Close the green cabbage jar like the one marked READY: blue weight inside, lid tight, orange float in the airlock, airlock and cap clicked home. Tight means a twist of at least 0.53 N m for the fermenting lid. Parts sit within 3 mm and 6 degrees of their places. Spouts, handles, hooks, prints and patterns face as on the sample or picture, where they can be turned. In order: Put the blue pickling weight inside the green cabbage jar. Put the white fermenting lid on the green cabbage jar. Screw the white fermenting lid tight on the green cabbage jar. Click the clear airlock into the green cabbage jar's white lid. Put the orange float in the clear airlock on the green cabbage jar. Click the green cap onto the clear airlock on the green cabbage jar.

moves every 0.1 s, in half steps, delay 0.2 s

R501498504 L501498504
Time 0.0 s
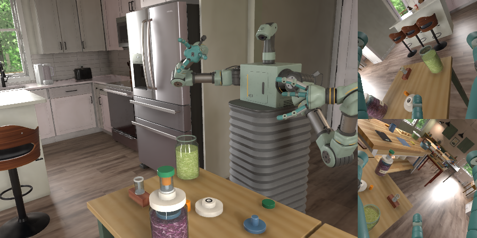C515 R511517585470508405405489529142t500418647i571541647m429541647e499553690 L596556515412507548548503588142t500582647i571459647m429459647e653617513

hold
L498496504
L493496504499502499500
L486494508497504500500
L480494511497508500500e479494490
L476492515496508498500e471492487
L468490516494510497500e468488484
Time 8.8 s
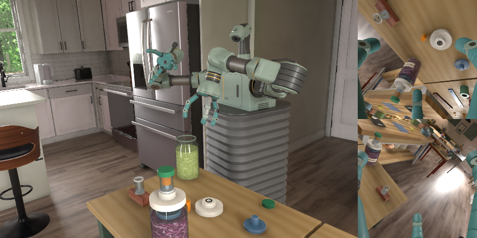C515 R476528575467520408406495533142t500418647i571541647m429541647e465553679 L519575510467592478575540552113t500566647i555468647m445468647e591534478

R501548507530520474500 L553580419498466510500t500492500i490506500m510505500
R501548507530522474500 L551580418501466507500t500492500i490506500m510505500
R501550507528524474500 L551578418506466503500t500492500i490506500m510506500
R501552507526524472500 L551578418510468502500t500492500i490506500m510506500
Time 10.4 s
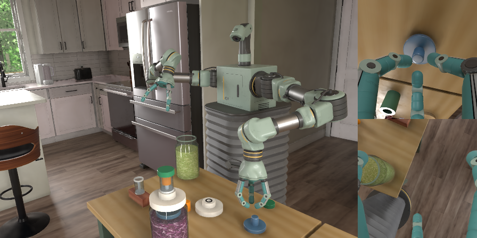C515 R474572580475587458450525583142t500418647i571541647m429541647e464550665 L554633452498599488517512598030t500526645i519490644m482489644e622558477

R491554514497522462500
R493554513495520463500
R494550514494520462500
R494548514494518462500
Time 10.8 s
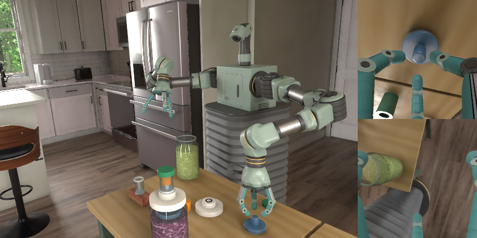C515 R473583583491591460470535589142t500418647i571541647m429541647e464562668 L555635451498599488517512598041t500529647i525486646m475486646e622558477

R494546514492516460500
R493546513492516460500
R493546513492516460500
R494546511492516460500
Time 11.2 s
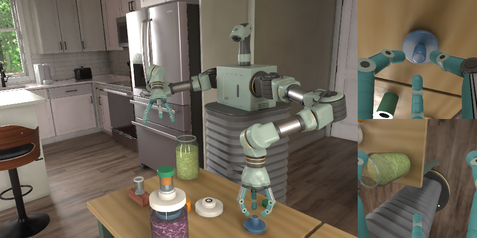C515 R473592585509590457490544589142t500418647i571541647m429541647e467574672 L555635451498599488517512598042t500529647i525486646m475486646e622558477

R494546511492514460500
R496544510491514459500
R497544508493512457500
R498544507493512457500
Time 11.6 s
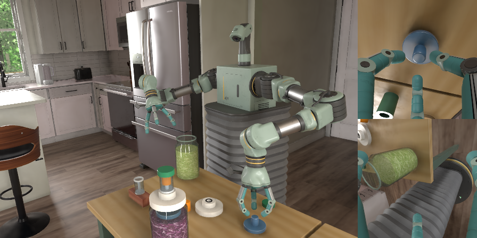C515 R472601586527583451510548587142t500418647i571541647m429541647e471585676 L555635451498599488517512598042t500529647i525486646m475486646e622558477

R503544503494512459500
R507546499494512459500e526556492
R516548488495510460500e529560481
R526548478495508463500
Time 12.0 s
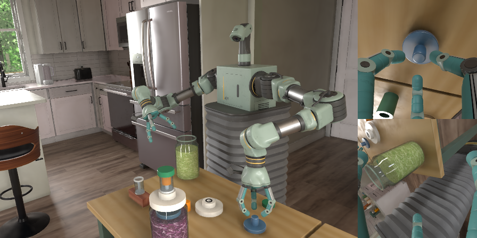C515 R472609586544571445530546584142t500418647i571541647m429541647e475595677 L555635451498599488517512598042t500529647i525486646m475486646e622558477

R529536472496504476500
R526522475498502486500
R516510485
R510504496
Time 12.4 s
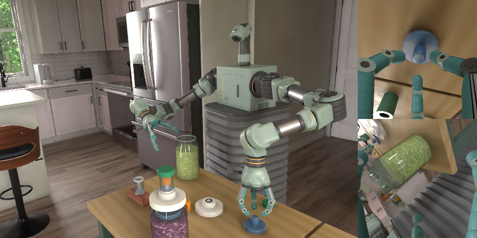C515 R476617582555560441542541581142t500418647i571541647m429541647e480604673 L555635451498599488517512598042t500529647i525486646m475486646e622558477

hold
hold
hold
hold
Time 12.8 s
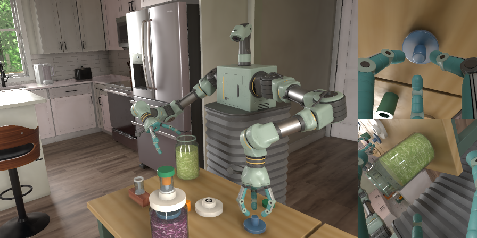C515 R478618580555559441543540581142t500418647i571541647m429541647e480604673 L555635451498599488517512598042t500529647i525486646m475486646e622558477

hold
R501496504
R501494504
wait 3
L501504504
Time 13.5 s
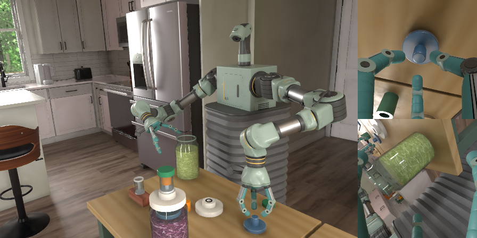C515 R478617581555559441543540581142t500418647i571541647m429541647e480604673 L555635451498599488517512598042t500529647i525486646m475486646e622558477

L501512504
L501522504
L503526503t500496500i497501500m503502500
L501524504t500495500i496502500m504502500
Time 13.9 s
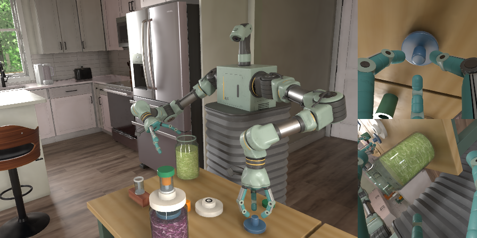C515 R478617581555559441543540581142t500418647i571541647m429541647e480604673 L555637451498599488517512598042t500529647i525486646m475486646e622559477

L501518504t500495500m504502500
Lt500495500i496502500m504502500
Lt500495500i496502500m504502500
Lt500495500m504502500
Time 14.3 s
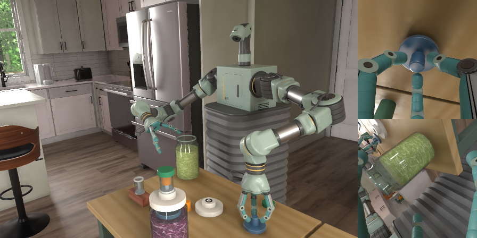C515 R478617581555559441543540581142t500418647i571541647m429541647e480604673 L555641451498599488517512598031t500523647i521488646m479488646e621560476

Lt500495500i496502500m504502500
Lt500495500i496502500m504502500
L501498501t500495500i496502500m504503500
Lt500498499i499501499m501501499
